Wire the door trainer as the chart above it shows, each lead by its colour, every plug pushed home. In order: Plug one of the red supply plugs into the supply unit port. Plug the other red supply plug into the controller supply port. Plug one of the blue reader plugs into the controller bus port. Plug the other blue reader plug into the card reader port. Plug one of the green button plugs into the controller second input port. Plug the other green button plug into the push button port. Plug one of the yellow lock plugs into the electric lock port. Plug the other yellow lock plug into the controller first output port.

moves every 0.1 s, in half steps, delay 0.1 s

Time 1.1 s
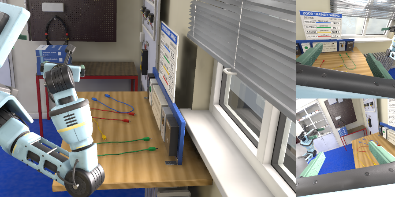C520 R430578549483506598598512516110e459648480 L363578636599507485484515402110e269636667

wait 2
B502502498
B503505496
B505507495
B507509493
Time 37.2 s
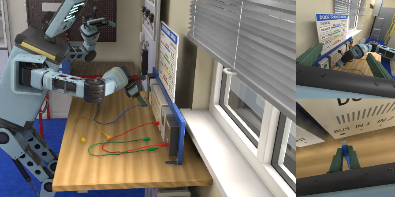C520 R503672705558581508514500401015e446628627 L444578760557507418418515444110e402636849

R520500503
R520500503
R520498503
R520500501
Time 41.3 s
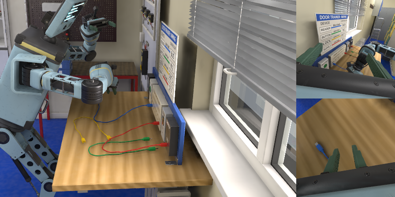C520 R450666732513581558598501478032e444628623 L444578760557507418418515444110e401636849

R446508526500464500500e509502519
R444508526500464502500e509500519
R440512530500466502500
R436518532500468500500
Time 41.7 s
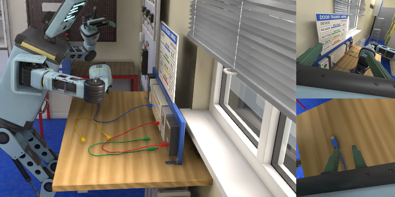C520 R438668738497581559600501505032e446629628 L444578760557507418418515444110e401636849

R446524524500480500500
R463522518
R481516509
hold
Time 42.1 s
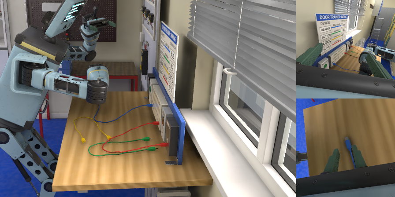C520 R429672742491581559599501513032e447632633 L444578760557507418418515444110e401636849

R500500500
hold
R500500502500500500497
R503508508500496500500
R505520516498492500496
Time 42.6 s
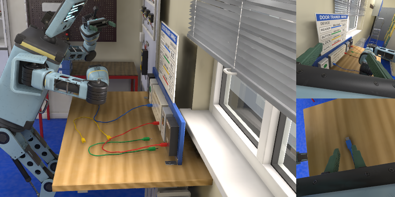C520 R429673743491581559599501515029e447633634 L444578760557507418418515444110e401636849

R506536526496488498500
R508546531496488498500
R505544522e504514524
R501532510500498500500e501512510
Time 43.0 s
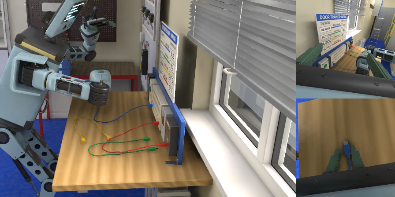C520 R430682748487582556598500522026e448636640 L444578760557507418418515444110e401636849

R500520502
R498512500
R498506502
R500502502
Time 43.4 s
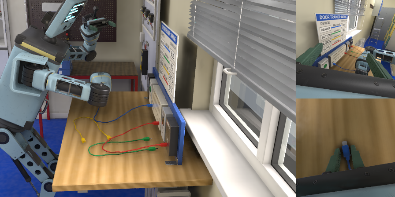C520 R430685749487582556598500522026e448638641 L444578760557507418418515444110e402636849

hold
R500500500500500500474
hold
hold
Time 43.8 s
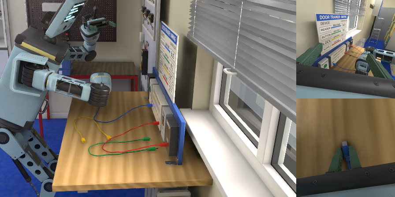C520 R430685749487582556598500522015e448638641 L444578760557507418418515444110e402636849

hold
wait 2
R506480500
R512456503
R520428505
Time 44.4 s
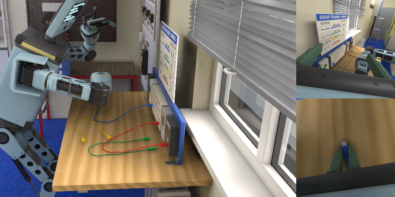C520 R431680749487582556598500522015e449636641 L444578760557507418418515444110e402636849

R528410508500504500500
R537416510500516500500
R543438511500528500500e504456506
R544466509502534500500e502468504
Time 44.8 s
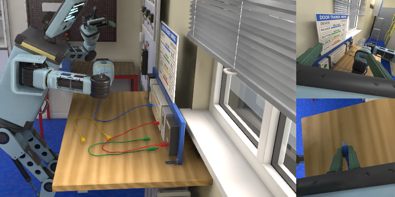C520 R439664751494582557599500511015e450626643 L444578760557507418418515444110e401636849

R542488507502538498500
R540502507500538498500
R540502507500538498500
R538504507500538500500
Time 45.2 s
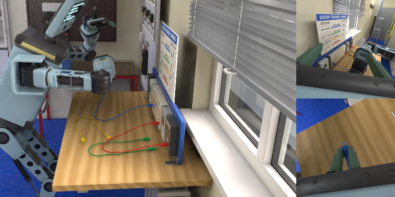C520 R448663753510582557598500482015e450623644 L444578760557507418418515444110e401636849

R536502506500538500500
R538502505500538500500
R538502505500538498500
R538502505500538498500
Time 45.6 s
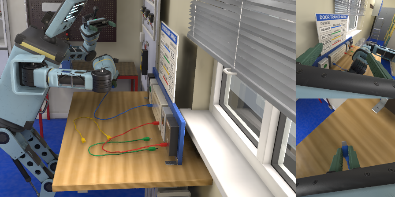C520 R456663754526582552589500455015e451622649 L444578760557507418418515444110e401636849

R536502504500538500500
R536502502500538500500
R536500502500538498500
R536500502500538498500e502490534
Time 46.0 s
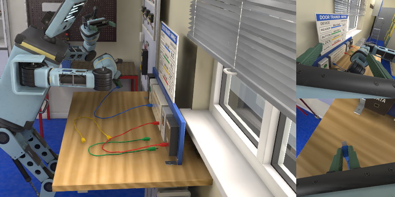C520 R464663755540581542573500431015e451622655 L444578760557507418418515444110e401636849

R534502504500538500500e500488536
R534502502500538500500
R534502502500538498500
R532506502498538500500
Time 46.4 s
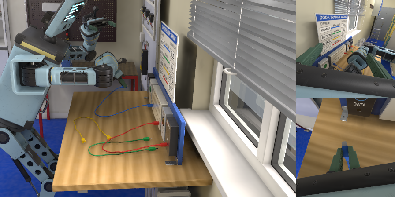C520 R472664756550581529549500413015e451621663 L444578760557507418418515444110e401636849

R534500502500536500500
R534500502500536500500
R536508502500536500500
R550528503500528498500
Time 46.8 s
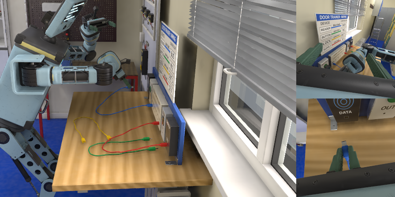C520 R480665757556582514523500403015e450621672 L444578760557507418418515444110e401636849

R564544506500518498500
R562536506500510500500
R548518505
R526506502
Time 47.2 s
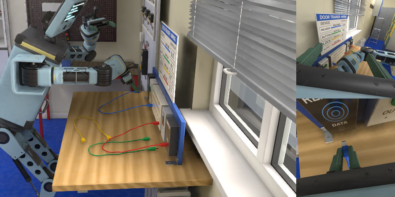C520 R492672759557582508514500401015e448625677 L445578760557507418418515444110e401636849

R508500501
hold
hold
hold
R510500503
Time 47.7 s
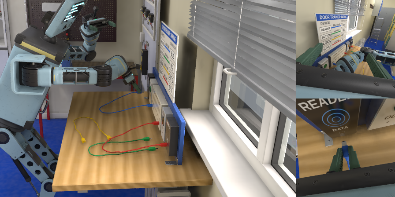C520 R493672759557582508515500401015e448625678 L444578760557507418418515444110e401636849

R518500503
R520502503
R520502501
R522500501
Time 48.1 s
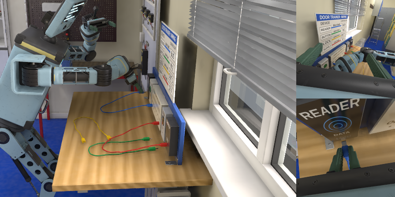C520 R498672760557582508515500401015e448625679 L444578760557507418418515444110e401636849

R522498501
R520500503
R520500503
R522500503
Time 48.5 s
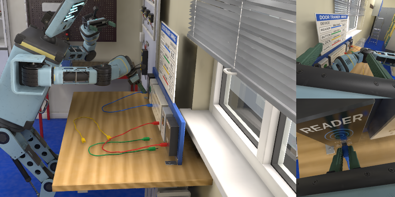C520 R501672760557582508514500401015e447625682 L444578760557507418418515444110e401636849

R522500501
R522500501
R522500501
R520500501
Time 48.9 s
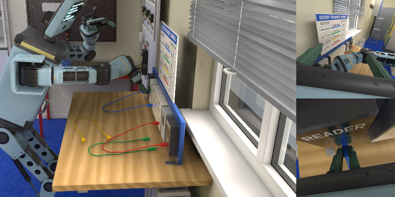C520 R503672760556583508514500401015e447625683 L444578760557507418418515444110e401636849

R522500501
hold
hold
R516500501
R508500501502500494512
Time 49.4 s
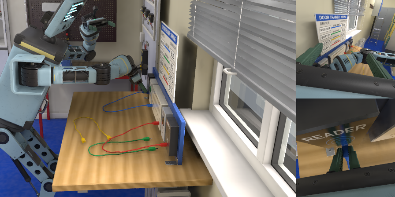C520 R503672760555583508514500401015e447625683 L444578760557507418418515444110e401636849

hold
R504502500
hold
R502500504500498498506
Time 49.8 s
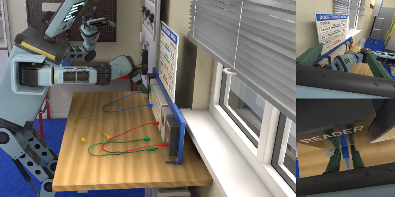C520 R503672760557582508514500401026e447625682 L444578760557507418418515444110e401636849

R492488501
R480470497500500500500
R467450480
R461444459
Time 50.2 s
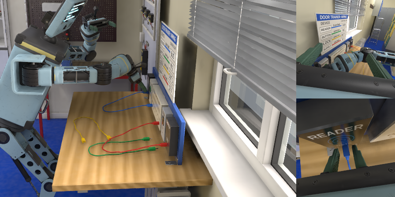C520 R501667760557581509515500401032e448622678 L445578760557507418418515444110e401636849

R475464430500498500500
R492490407
R501504396500498502500
R501508394500496502500
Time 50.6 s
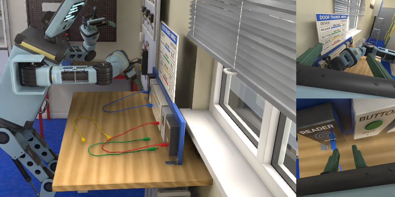C520 R496661743558581510516500401032e451620658 L444578760557507418418515444110e401636849

R501508394500496500500
R501508394
R501508396500498500500
R501508396500496500500e472500402
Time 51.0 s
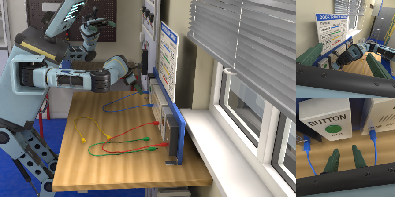C520 R497662720558581511518501402032e448622635 L444578760557507418418515444110e401636849

R503508396e466498404
R503508396498498502500e460502407
R501506396500496502500e454504413
R501506396500496500500e448504414
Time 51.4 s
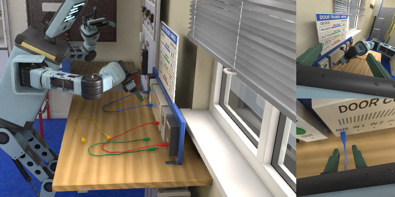C520 R498664697557581512521500402032e440622614 L444578760557507418418515444110e402636849

R501508396e445502422
R501508396500498500500e439502424
R501506396500496500500e436502432
R501508396e436502438
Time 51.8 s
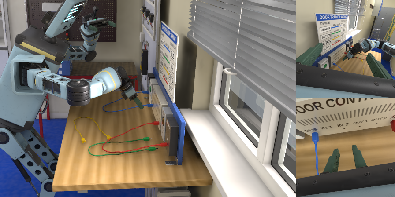C520 R499665674558581514523500403032e427623597 L444578760557507418418515444110e401636849

R501508396500498500500e434500443
R499508396500496500500
R501504394
R501510396500498500500
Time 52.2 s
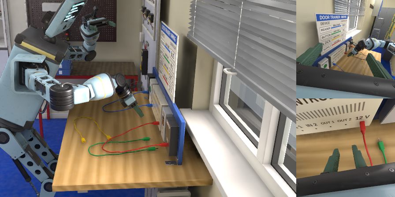C520 R499667651557581515526500403032e412623586 L444578760557507418418515444110e401636849

R501512400500496500500
R500518406
R501522428
R499522454
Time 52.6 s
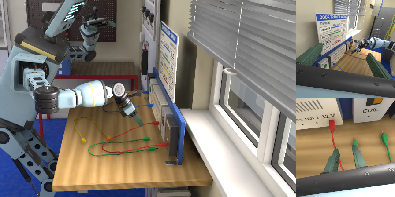C520 R500670630557580516527500404032e402624580 L444578760557507418418515444110e401636849

R499514478
hold
hold
R510510505500500500497
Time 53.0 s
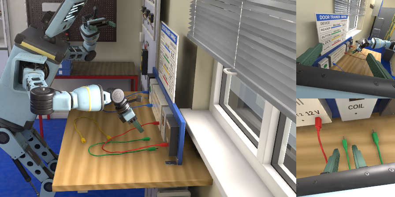C520 R500673626557580516527500404032e400624580 L444578760557507418418515444110e401636849

R519522509500498502492
R529536514500498504500
R533546514e537510518
R523544512498500502500e531506516
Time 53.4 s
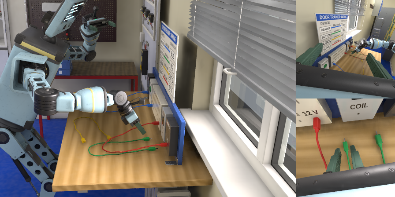C520 R505678629555582517528501404024e407626583 L444578760557507418418515444110e401636849

R512532505
R504518500
R500512500
R500506500
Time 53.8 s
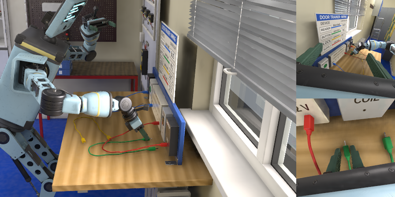C520 R507685630555582516528500404024e409627584 L444578760557507418418515444110e402636849

hold
hold
R500500500500500500476
hold
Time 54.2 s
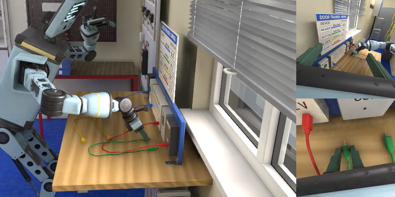C520 R507685630555582516528500404023e409627584 L444578760557507418418515444110e401636849

hold
hold
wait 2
R500484500
R500462500
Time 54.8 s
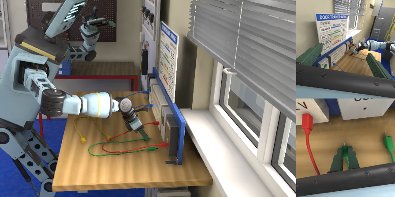C520 R507685630555582516528500404013e409627584 L444578760557507418418515444110e401636849

R500436500
R500418506
R494416526
R489430547502504500500
